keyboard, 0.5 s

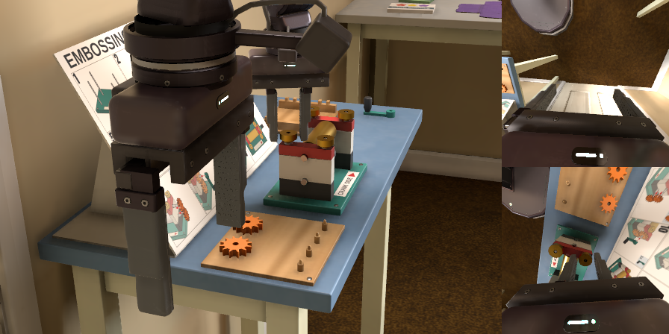R 46 372 1011, 0 100 0, -100 0 -3, 33. L -43 241 435, 0 100 0, -36 0 -93, 110. Base. Camera 484, -1 39 92, 100 2 0

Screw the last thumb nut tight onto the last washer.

R> x16
